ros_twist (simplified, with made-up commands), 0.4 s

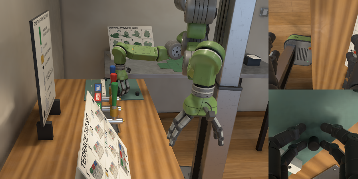R 421 -113 28, 0 0 -100, -82 57 0, 24, tips 18 -19 147, 18 21 147, -18 21 147, -18 -21 147. L 115 596 208, 0 0 -100, 99 13 0, 126, tips 18 74 147, 18 -74 147, -18 -74 147, -18 74 147. Base. Camera 278 1280 648, 4 -92 -39, -100 -6 4

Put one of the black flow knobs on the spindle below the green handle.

right_twist: {linear: {x: 0.000, y: 0.000, z: 0.000}, angular: {x: 0.00, y: 0.00, z: 0.00}}
right_gripper: {position: 0.009}
right_thumb: {thumb_x: 0.000, thumb_y: 0.018, thumb_z: 0.000}
right_index: {index_x: 0.000, index_y: -0.011, index_z: 0.000}
right_middle: {middle_x: 0.000, middle_y: -0.002, middle_z: 0.001}
right_ring: {ring_x: 0.000, ring_y: 0.002, ring_z: 0.001}
left_twist: {linear: {x: 0.000, y: 0.000, z: 0.000}, angular: {x: 0.00, y: 0.00, z: 0.00}}
left_gripper: {position: 0.126}
left_thumb: {thumb_x: 0.000, thumb_y: 0.000, thumb_z: 0.000}
left_index: {index_x: 0.000, index_y: 0.000, index_z: 0.000}
left_middle: {middle_x: 0.000, middle_y: 0.000, middle_z: 0.000}
left_ring: {ring_x: 0.000, ring_y: 0.000, ring_z: 0.000}
cmd_vel: {linear: {x: 0.000, y: 0.000}, angular: {z: 0.000}}
